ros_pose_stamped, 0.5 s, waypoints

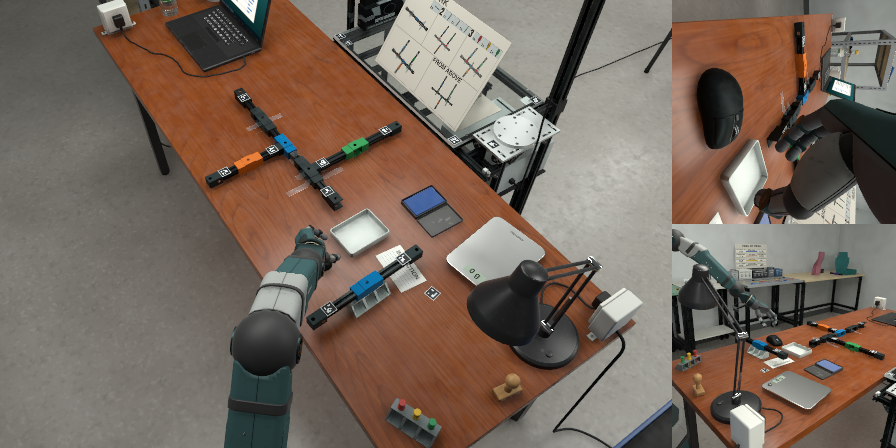R 516 -537 127, -9 -68 -73, 100 -8 -4, 46, tips 15 17 124, 21 77 125, 4 77 125. Base. Camera -114 -22 1277, 46 -40 -79, -65 -76 0
pose: {position: {x: 0.5163, y: -0.5372, z: 0.1274}, orientation: {x: 0.678, y: 0.638, z: -0.283, w: 0.233}}
gripper: {position: 0.0458}
thumb: {thumb_x: 0.0153, thumb_y: 0.0165, thumb_z: 0.1242}
index: {index_x: 0.0215, index_y: 0.0773, index_z: 0.1253}
middle: {middle_x: 0.0043, middle_y: 0.0774, middle_z: 0.1248}
base: {forward: 0.0000, left: 0.0000, turn_left: 0.000}

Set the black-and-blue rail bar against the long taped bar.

pose: {position: {x: 0.5166, y: -0.5373, z: 0.1272}, orientation: {x: 0.677, y: 0.638, z: -0.283, w: 0.233}}
gripper: {position: 0.0461}
thumb: {thumb_x: 0.0154, thumb_y: 0.0168, thumb_z: 0.1242}
index: {index_x: 0.0215, index_y: 0.0774, index_z: 0.1253}
middle: {middle_x: 0.0044, middle_y: 0.0774, middle_z: 0.1248}
base: {forward: -0.0932, left: 0.0004, turn_left: -0.008}
